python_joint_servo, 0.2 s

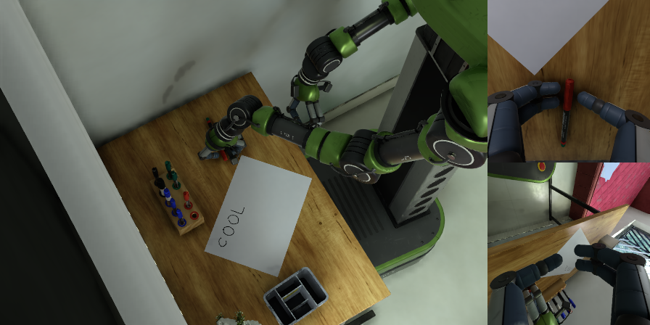R joints -4 -52 123 1 -45 -88, 215 -119 73, 32 68 -67, -31 74 60, 16, tips 0 -17 130, 12 16 131, -12 16 131. L joints -54 19 61 -37 -58 -113, 439 -171 2, 0 0 -100, 100 -2 0, 23, tips 0 20 129, 12 -20 130, -12 -20 130. Torso joints 677. Base. Camera 680 572 1962, -14 -33 -93, -91 40 -1
right.servo_j([-0.078, -0.902, 2.155, 0.014, -0.794, -1.529])
right.gripper.move(0.016)
right.move_thumb(0.000, -0.017, 0.130)
right.move_index(0.012, 0.016, 0.131)
right.move_middle(-0.012, 0.016, 0.131)
left.servo_j([-0.936, 0.324, 1.062, -0.646, -1.018, -1.980])
left.gripper.move(0.023)
left.move_thumb(0.000, 0.020, 0.129)
left.move_index(0.012, -0.020, 0.130)
left.move_middle(-0.012, -0.020, 0.130)
torso.move(0.677)
base.move(0.000, 0.000, 0.000)

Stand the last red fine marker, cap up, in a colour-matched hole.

right.servo_j([-0.079, -0.902, 2.155, 0.013, -0.794, -1.527])
left.servo_j([-0.937, 0.324, 1.061, -0.647, -1.017, -1.977])
left.gripper.move(0.021)
left.move_thumb(0.000, 0.018, 0.129)
left.move_index(0.012, -0.018, 0.130)
left.move_middle(-0.012, -0.018, 0.130)
